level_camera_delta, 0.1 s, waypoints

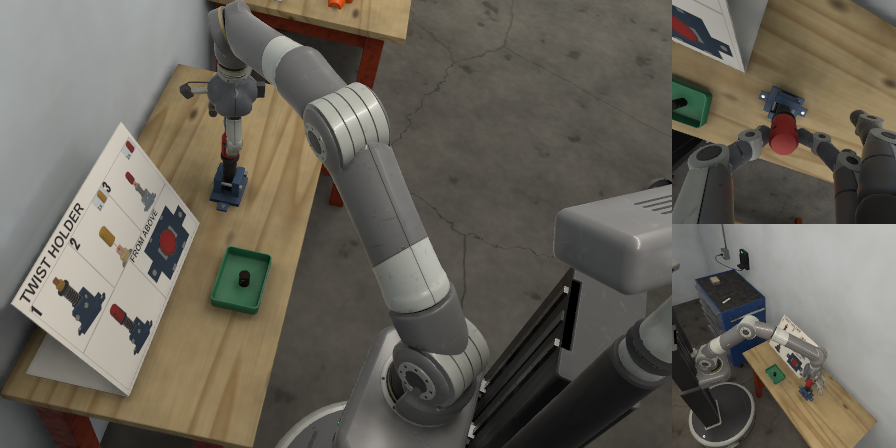R -84 948 981, 0 100 0, -20 0 98, 30, tips 0 -28 175, 30 95 176, 0 25 177, -30 95 176. Base. Camera 1917, 12 77 63, 99 -15 0

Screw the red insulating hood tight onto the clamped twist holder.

R499502499500576500486t500519494i500500500m500471488r500500500 B501500500
